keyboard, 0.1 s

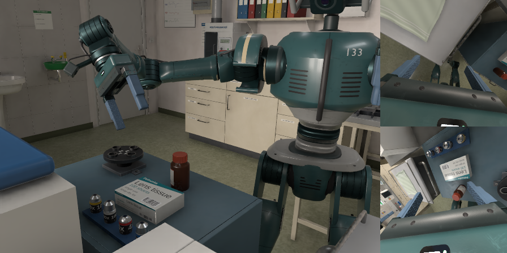R -131 180 667, 40 83 -40, -55 56 62, 110. L 341 97 449, 0 100 0, -92 0 38, 110. Base. Camera 381, 0 30 96, 100 0 0

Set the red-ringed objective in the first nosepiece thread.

R> d7 f8 s13 i3 q1 j1
